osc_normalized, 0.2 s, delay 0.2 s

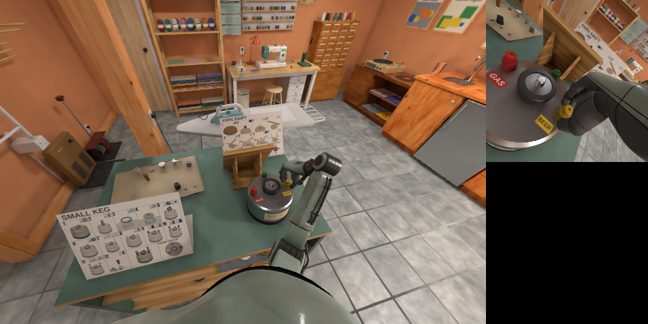R 658 5 169, 0 0 -100, 68 73 0, 32, tips 20 31 149, 31 81 150, 8 82 150, -13 49 79. Base. Head 21 45. Camera 106 29 817, 66 25 -71, 36 -93 0

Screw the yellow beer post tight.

[0.000, 0.000, 0.000, 0.000, 0.000, 0.000, 0.60, 0.000, -0.019, 0.001, 0.000, 0.000, 0.001, 0.000, -0.027, 0.000, 0.000, 0.000, 0.000, 0.000, 0.000, 0.000, 0.000, 0.000]
